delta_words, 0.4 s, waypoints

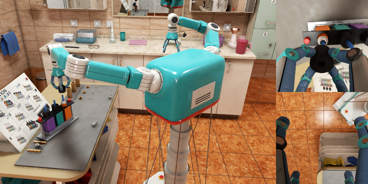R 242 549 1707, 0 100 0, -77 0 -64, 126, tips 0 -73 123, 72 0 123, 0 72 123, -72 0 123. L -430 619 1235, 1 100 0, 25 0 -97, 33, tips 0 23 123, 23 0 122, 0 -24 123, -23 0 123. Base. Camera 868, 0 47 88, 100 0 0

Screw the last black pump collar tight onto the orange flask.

R right 0 tipaway 0i500500500r500500500 L left 2 down 13 near 1 ccw 2 tipleft 1 close 15t500485493i481500491m500522489r522500490 B500500500
